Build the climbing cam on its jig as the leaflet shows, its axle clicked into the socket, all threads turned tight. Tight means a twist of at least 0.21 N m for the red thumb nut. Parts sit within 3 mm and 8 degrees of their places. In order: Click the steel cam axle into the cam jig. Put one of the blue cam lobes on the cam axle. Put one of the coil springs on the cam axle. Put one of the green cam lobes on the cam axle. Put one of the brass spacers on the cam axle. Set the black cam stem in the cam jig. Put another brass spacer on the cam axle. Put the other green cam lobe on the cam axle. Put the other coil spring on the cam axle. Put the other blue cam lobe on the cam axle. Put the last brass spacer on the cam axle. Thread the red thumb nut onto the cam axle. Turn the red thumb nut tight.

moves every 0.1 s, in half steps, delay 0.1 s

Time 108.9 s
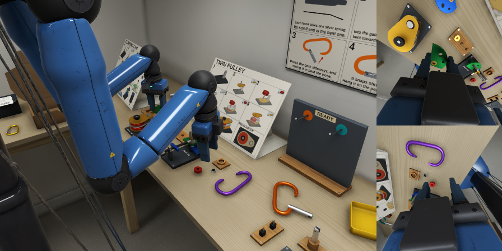C530 R509630431508599507456509411051e450601376 L464633514503600503594498465042e398599470

L564498443497440503500
L564498443500440500500
L564498443501438498500
L564498443499438497500
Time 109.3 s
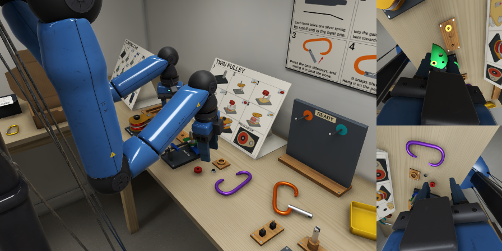C530 R509630431508599506456509411051e450601376 L477633503499600500600501504042e408596471

L563498445498440499500
L554500454498450499500
L541500464501462498500
L526498476501474498500
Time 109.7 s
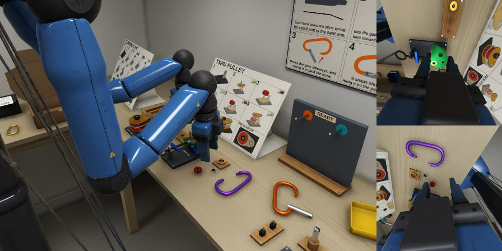C530 R509630431508599507456509411051e450601376 L492633490499600500586501551042e417593469

L516498485500484500500
L507500492500490500500
L503498497
hold
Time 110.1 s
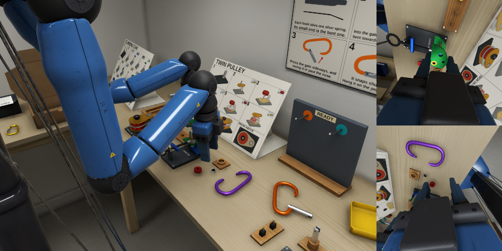C530 R509630431508599507456509411051e450601376 L496633486500600500577500563042e420592468

hold
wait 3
L500506500500498500500
L501512498500496500500
L501518498
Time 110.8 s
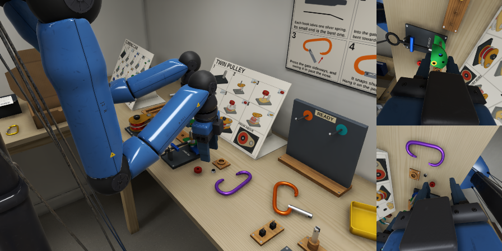C530 R509630431508599507456509411051e450601376 L496634486500600500577500564042e420592468

L500524500
L500536500
L500546500
L500540500
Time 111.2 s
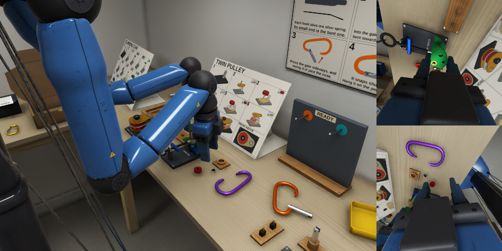C530 R509630431508599507456509411051e450601376 L496640486500600500576500565042e419592468

L500526500
L498512499
hold
L501500498
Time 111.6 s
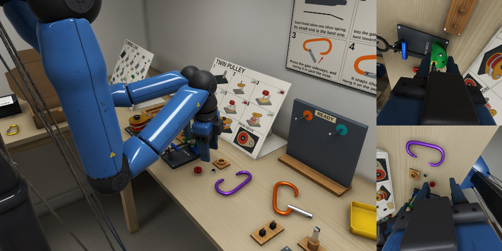C530 R509630431508599507456509411051e450601376 L496646486500600500576500565042e419592468

hold
L500500500498500499510
hold
L501498498500500500500
hold
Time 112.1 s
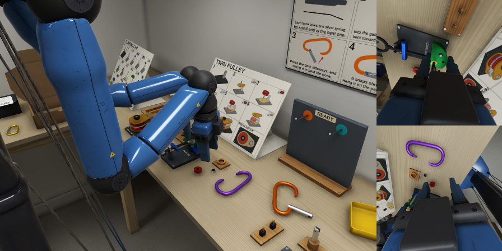C530 R509630431508599507456509411051e450601376 L496646486500600500576500565042e419592468

hold
L497500501
L497498501
L500486500
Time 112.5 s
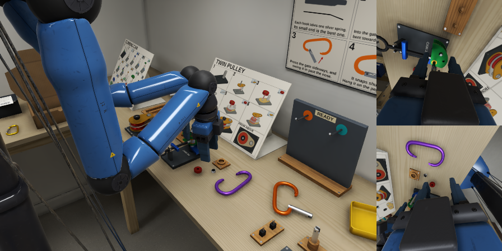C530 R509630431508599507456509411051e450601376 L497646486500600500576500565052e419592468

R499502502500498500476 L500470500
R503506514497490501500 L500448500
R507512528496478500500 L499436502500504500503
R510522548495464502500 L495444519500522500500
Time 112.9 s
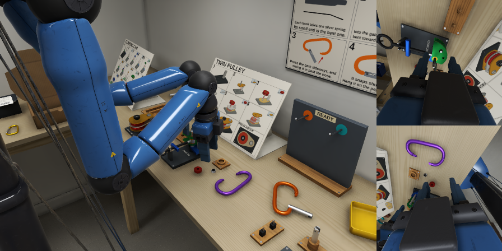C530 R509631432507600506459508409051e451601377 L496639486500600500576500565052e419592468

R513534567492454505500 L488464538499542502500
R516552570492450505500 L484486548499554502500
R514566565493454506500 L483502551500560500500
R507566543496468505500 L481508551500560500500
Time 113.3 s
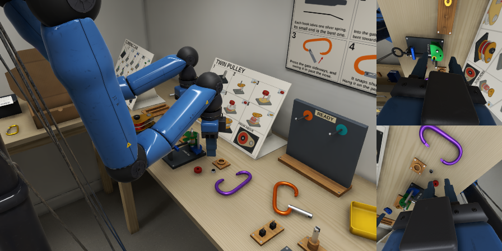C530 R512637443503600502485503401027e459600386 L495631491500600500589500546054e420591470

R503558520499484502500 L481506551500560500500
R500542506500494500500 L482506549500560500500
R499526502 L482506549502560501500
R500514500 L481508551502560501500
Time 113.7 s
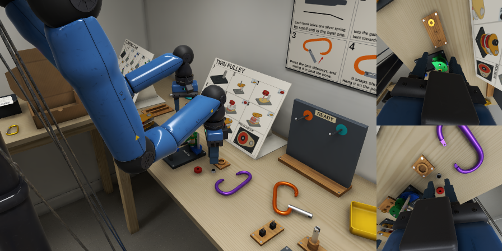C530 R513651451500600499505499400027e462599391 L491633503500600499600500502055e418592474

R500508500 L481508551500560500500
L483508551500560500500
L483508551500560500500
L481508551500560500500
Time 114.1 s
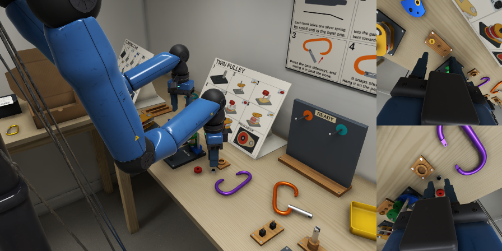C530 R513653451500600499506499400027e462599391 L487634514500600500590500457055e417591478

L482506549500560500500
L482506549501560498500
R500500500500498500500 L481508551503560499500
L483510551502560501500
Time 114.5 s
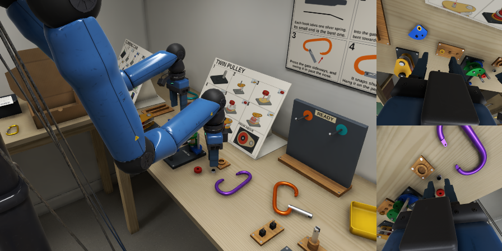C530 R513653451500600500506500400027e462599390 L482636526500600499557499418055e417590483

R500498500 L483516551500560500500
L481530551500560500500
L482542547500556500500
L487550534502542501500
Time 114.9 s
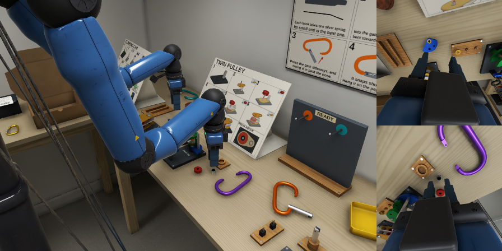C530 R513653451500600500507500400027e462599391 L479640536500600499521499402055e416588488

L492552521502526501500
L496540509501512498500
L499524502501504498500
L500512500
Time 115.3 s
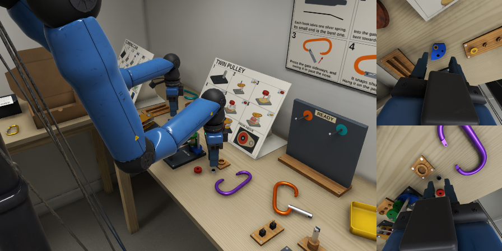C530 R513653451500600499507499400027e462599390 L477651543500600499492499400055e417587491

L500506500
hold
hold
hold
